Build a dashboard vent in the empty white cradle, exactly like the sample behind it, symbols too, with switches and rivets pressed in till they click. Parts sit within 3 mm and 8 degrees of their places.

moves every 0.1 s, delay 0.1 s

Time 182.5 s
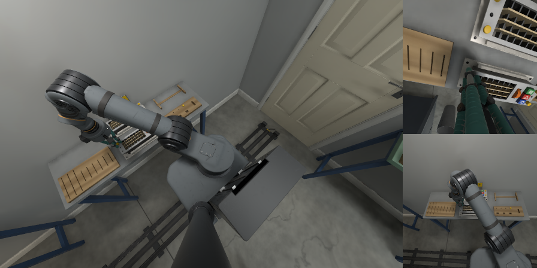C565 R376685321499600500481500598021e419570313

R500499500
hold
hold
hold
R501491501
R504484504
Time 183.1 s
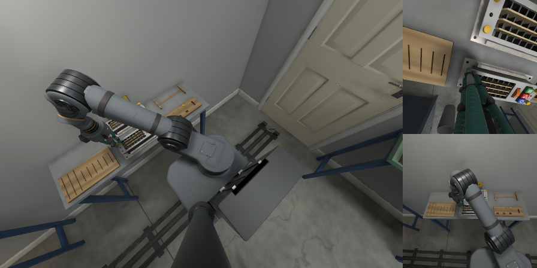C565 R376684321499600500481500598021e419570313

R518486515
R533494528
R541498535
R543499537
R542500536500499499500
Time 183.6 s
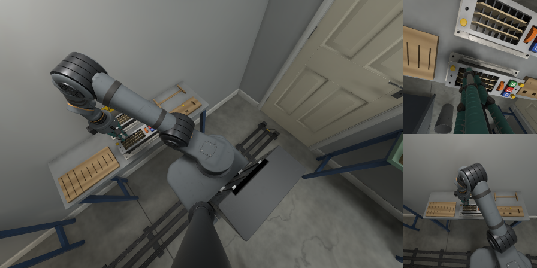C565 R388679332499600500481500598021e428562320

R542500535
R543500536
R542500536
R542500536
R543500536
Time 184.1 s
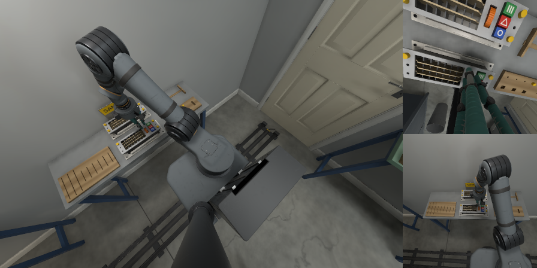C565 R411679351499600500480500598021e441557335

R542500536
R542500536
R542500535
R542500535
R542500536
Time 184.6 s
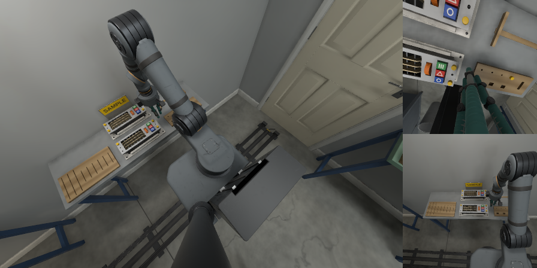C565 R434679371499600500480500598021e457555350

R541500536
R541500537
R541502536
R539508534501500500500
R534515529
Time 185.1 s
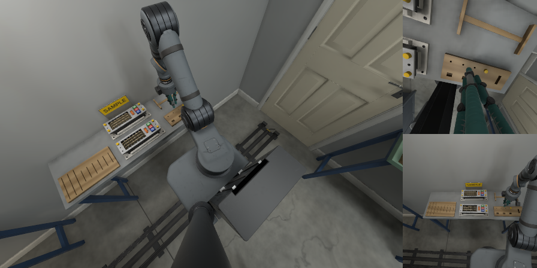C565 R455679389500600500480500598021e474556364

R523522519
R512526510
R504521504
R501513501
R500506500
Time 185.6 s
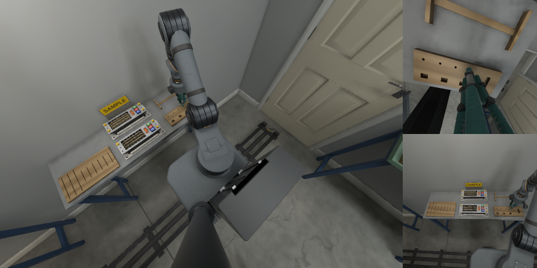C565 R468690400500600500480500598021e479564375

hold
hold
hold
hold
R500504500
R500508500
